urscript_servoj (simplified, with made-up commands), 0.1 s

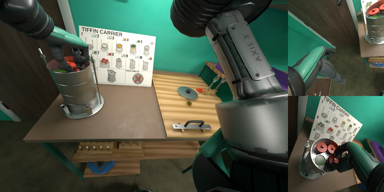R joints 142 13 -113 86 93 -100 117, 567 -63 201, 2 -3 -100, 57 -82 4, 20, tips 14 31 124, 24 65 125, 6 67 125, -10 41 61, -22 40 55. L joints 104 72 -52 127 82 -98 51, 458 244 247, 0 0 -100, -100 0 0, 96, tips 15 12 123, 21 -106 124, 4 -106 125, -13 -107 122, -28 -104 102. Torso joints 149. Base. Head -35 29. Camera 185 -52 393, 57 -50 -66, -56 -82 15
right: servoj([2.4822, 0.2251, -1.9771, 1.5053, 1.6241, -1.7474, 2.0494])
right: rq_move(202)
right: set_thumb([0.014, 0.031, 0.124])
right: set_index([0.024, 0.065, 0.125])
right: set_middle([0.006, 0.067, 0.125])
right: set_ring([-0.010, 0.041, 0.061])
right: set_little([-0.022, 0.040, 0.055])
left: servoj([1.8158, 1.2566, -0.9114, 2.2138, 1.4347, -1.7062, 0.8838])
left: rq_move(0)
left: set_thumb([0.015, 0.012, 0.123])
left: set_index([0.021, -0.106, 0.124])
left: set_middle([0.004, -0.106, 0.125])
left: set_ring([-0.013, -0.107, 0.122])
left: set_little([-0.028, -0.104, 0.102])
set_torso([0.149])
set_base([0.000, 0.000, 0.0000])
set_head([-0.6129, 0.5132])

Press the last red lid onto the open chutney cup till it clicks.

right: rq_move(206)
right: set_thumb([0.014, 0.030, 0.124])
right: set_index([0.024, 0.064, 0.125])
right: set_middle([0.006, 0.064, 0.126])
right: set_ring([-0.010, 0.041, 0.064])
right: set_little([-0.021, 0.040, 0.057])
set_head([-0.6108, 0.5128])
